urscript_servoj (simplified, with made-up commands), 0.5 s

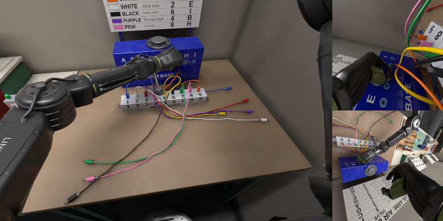R joints 123 12 -71 25 100 -98 -121, 635 -163 477, 80 -1 -60, -39 75 -54, 15, tips 15 26 124, 15 68 125, 6 44 74, -10 40 66, -22 39 60. L joints 85 2 -102 49 19 7 33, 703 -147 129, 73 -34 -59, 0 87 -49, 0, tips 16 -38 124, 16 -60 126, 7 -45 62, -10 -43 56, -22 -42 50. Torso joints 389. Base. Head -8 49. Camera 103 -11 505, 65 -9 -75, -14 -99 0
right: servoj([2.1531, 0.2093, -1.2442, 0.4313, 1.7422, -1.7065, -2.1119])
right: rq_move(215)
right: set_thumb([0.015, 0.026, 0.124])
right: set_index([0.015, 0.068, 0.125])
right: set_middle([0.006, 0.044, 0.074])
right: set_ring([-0.010, 0.040, 0.066])
right: set_little([-0.022, 0.039, 0.060])
left: servoj([1.4837, 0.0348, -1.7716, 0.8471, 0.3395, 0.1274, 0.5739])
left: rq_move(255)
left: set_thumb([0.016, -0.038, 0.124])
left: set_index([0.016, -0.060, 0.126])
left: set_middle([0.007, -0.045, 0.062])
left: set_ring([-0.010, -0.043, 0.056])
left: set_little([-0.022, -0.042, 0.050])
set_torso([0.389])
set_base([0.000, 0.000, 0.0000])
set_head([-0.1402, 0.8474])

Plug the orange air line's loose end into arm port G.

right: servoj([2.1532, 0.2073, -1.2443, 0.4258, 1.7421, -1.7067, -2.1148])
right: rq_move(216)
right: set_thumb([0.015, 0.025, 0.124])
right: set_index([0.015, 0.067, 0.125])
right: set_little([-0.021, 0.039, 0.060])
left: servoj([1.4866, 0.0236, -1.7867, 0.8184, 0.3428, 0.1506, 0.5856])
left: set_thumb([0.016, -0.037, 0.124])
left: set_index([0.016, -0.061, 0.126])
left: set_middle([0.007, -0.045, 0.063])
left: set_little([-0.021, -0.041, 0.051])
set_base([0.000, 0.000, -0.0007])
